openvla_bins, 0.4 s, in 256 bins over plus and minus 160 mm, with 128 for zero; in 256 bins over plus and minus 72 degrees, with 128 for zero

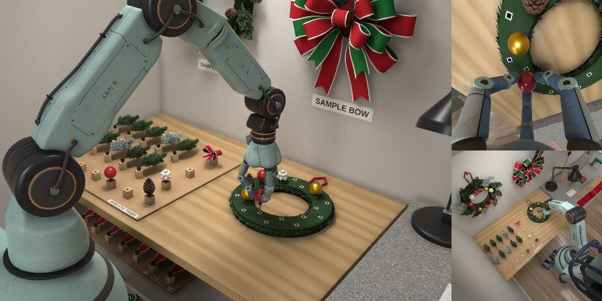R 91 111 1166, -1 91 41, 98 9 -20, 27, tips 0 -22 145, 19 11 146, -18 11 146. Base. Camera 690, 3 -90 -43

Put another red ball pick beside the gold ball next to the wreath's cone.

128 142 133 128 128 128 23 128 128 128 129 128 129 128 128 128 128 128 128
